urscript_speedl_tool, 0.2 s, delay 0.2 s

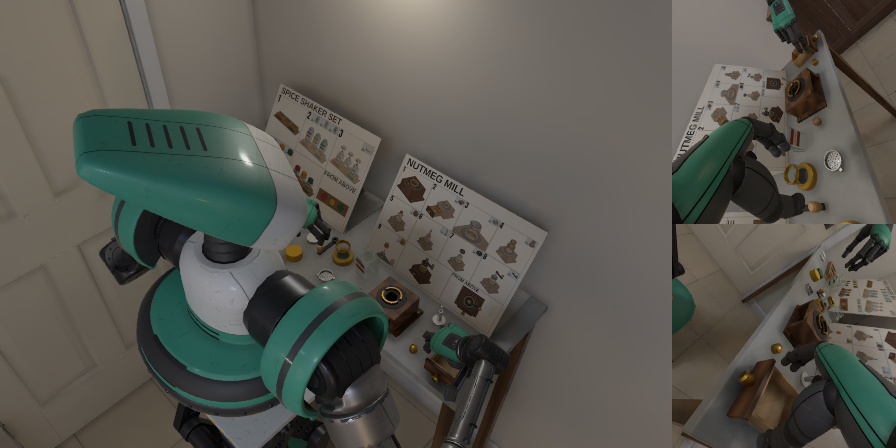R 248 1116 704, 24 94 23, -71 1 70, 88, tips 15 -5 124, 24 98 126, 6 99 125, -10 40 66, -21 39 59. L -75 1024 1012, 20 95 23, -90 9 42, 54, tips 15 -12 124, 24 -81 125, 6 -82 125, -10 -40 66, -21 -39 59. Base. Camera 2051, 0 70 72, 100 1 0

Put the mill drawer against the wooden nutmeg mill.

speedl(in_tool([0.007, 0.000, 0.023, 0.00, 0.00, 0.00]), a=5) # right
rq_move(21) # right
set_thumb([0.000, 0.000, 0.000]) # right
set_index([0.000, 0.000, 0.000]) # right
set_middle([0.000, 0.000, 0.000]) # right
set_ring([0.000, 0.000, 0.000]) # right
set_little([0.000, 0.000, 0.000]) # right
speedl(in_tool([0.000, 0.000, 0.000, 0.00, 0.00, 0.00]), a=5) # left
rq_move(111) # left
set_thumb([0.000, 0.000, 0.000]) # left
set_index([0.000, 0.000, 0.000]) # left
set_middle([0.000, 0.000, 0.000]) # left
set_ring([0.000, 0.000, 0.000]) # left
set_little([0.000, 0.000, 0.000]) # left
set_base([0.000, 0.000, 0.00])
